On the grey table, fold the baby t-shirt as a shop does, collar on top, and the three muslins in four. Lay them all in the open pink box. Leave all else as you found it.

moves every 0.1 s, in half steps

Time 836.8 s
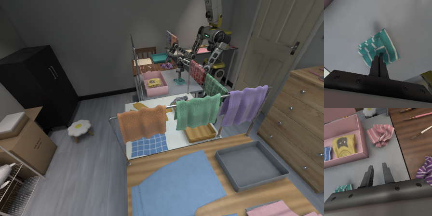C539 R502657665444582488480500598025e588653694 L540686610497600499552502586002e607652588

L491498487501474503500
L492498489501478503500
L495498493500484500500
L497500496500492500500
L498500499500496500500
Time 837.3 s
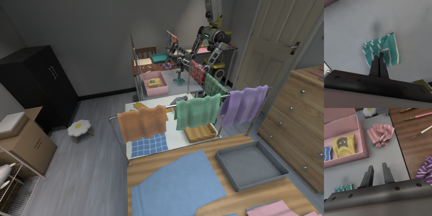C539 R502657665444582488480500598025e588653694 L538685608497600499536502593002e606652589

hold
hold
hold
L499500497500498500500
L496500494500492500500
L492502489502484501500
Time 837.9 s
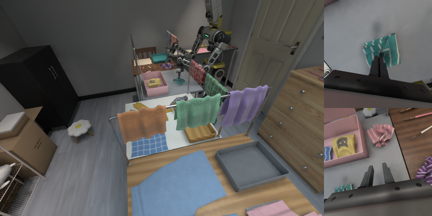C539 R502657665444582488480500598025e588653694 L538685607497600498532502595002e606652589

L489504486501478503500
L490506484499474502500
L490508484499472502500
L490510484501470503500
L491512482501472503500
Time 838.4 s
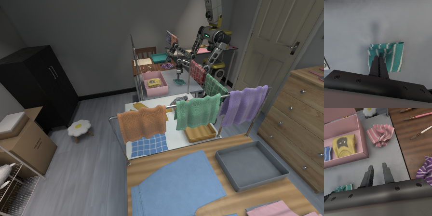C539 R502657665444582488480500598025e588653694 L535687603495600498508502600002e606652591

L491514482502472501500
L491518482501472503500
L491524482501474503500
L495526484501476503500
L496520489501482503500
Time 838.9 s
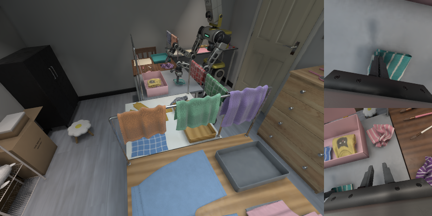C539 R502657665444582488480500598025e588653694 L533692598494600498482501598002e607652592

L496514494502488501500
hold
hold
L500500500
hold
L500500500500500500530
